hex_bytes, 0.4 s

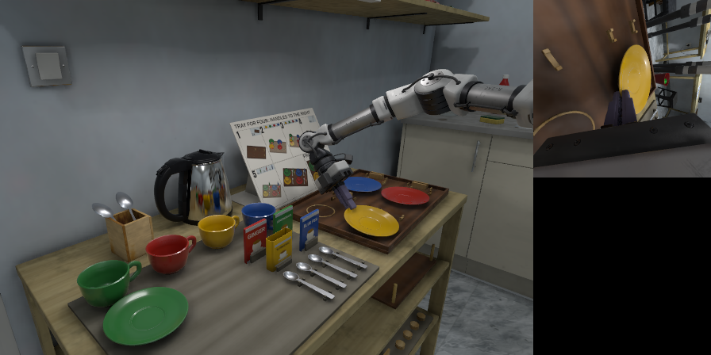R 234 409 894, 44 70 -56, 44 -72 -54, 3. Base. Camera 461, 0 34 94, 100 1 0

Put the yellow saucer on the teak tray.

801788862800800800F7F800800800
